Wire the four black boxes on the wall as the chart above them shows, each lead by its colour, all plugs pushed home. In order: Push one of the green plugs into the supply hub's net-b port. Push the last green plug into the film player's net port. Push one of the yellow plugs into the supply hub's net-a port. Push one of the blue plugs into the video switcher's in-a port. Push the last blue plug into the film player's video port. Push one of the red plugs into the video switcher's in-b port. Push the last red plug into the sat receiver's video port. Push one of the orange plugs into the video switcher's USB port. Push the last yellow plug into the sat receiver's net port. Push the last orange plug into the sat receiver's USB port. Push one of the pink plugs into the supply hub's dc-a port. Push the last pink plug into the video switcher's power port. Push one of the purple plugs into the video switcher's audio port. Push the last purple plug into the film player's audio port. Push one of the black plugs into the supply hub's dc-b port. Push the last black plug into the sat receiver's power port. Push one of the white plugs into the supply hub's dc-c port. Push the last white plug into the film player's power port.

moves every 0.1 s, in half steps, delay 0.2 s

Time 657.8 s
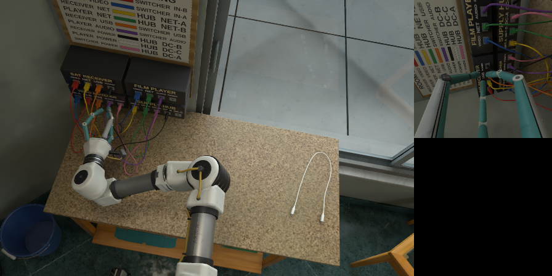C564 R434768403501523597439577482016t500485700i513507699m487507699e519722330

hold
hold
hold
hold
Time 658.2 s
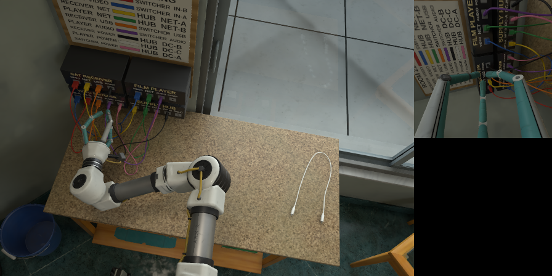C564 R434766401502523597439577483016t500485700i513507699m487507699e519722329

hold
R506498484500504500500
R517498467500510500500
R531498442500518500500
R542498424500524500500
R550498413500528500500e493526499
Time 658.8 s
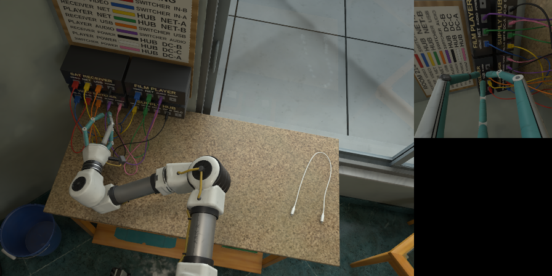C564 R436766398505523597438577485016t500485700i513507699m487507699e519723329

R548498411500528500500e485506502
R538498426500524500500e461430508
R529498445500520497500e444382508
R520494467e452392502
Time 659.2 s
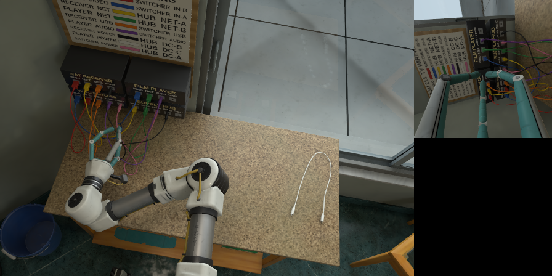C564 R446767383519524595436577494016t500485700i513507699m487507699e518726329

Re474444498
R504500493
hold
R499498499500502500500
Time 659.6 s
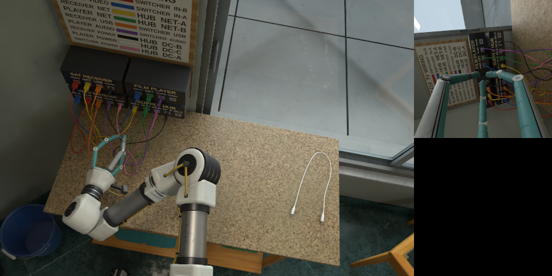C564 R450766378526523594437577498017t500485700i513507699m487507699e510710330

hold
hold
hold
B500497500
